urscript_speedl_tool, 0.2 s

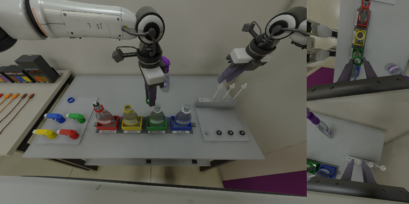R 337 354 411, -3 96 27, 100 1 10, 30. L -12 352 290, -1 100 -1, -30 0 95, 37. Base. Head 3 52. Camera 1324, 0 79 62, 100 0 0

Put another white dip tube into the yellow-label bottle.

speedl(in_tool([0.005, 0.026, 0.001, 0.00, 0.00, 0.05]), a=5) # right
rq_move(196) # right
speedl(in_tool([-0.100, -0.051, 0.008, -0.03, -0.01, 0.15]), a=5) # left
rq_move(187) # left
set_base([0.000, 0.000, 0.00])
set_head([0.00, 0.00])
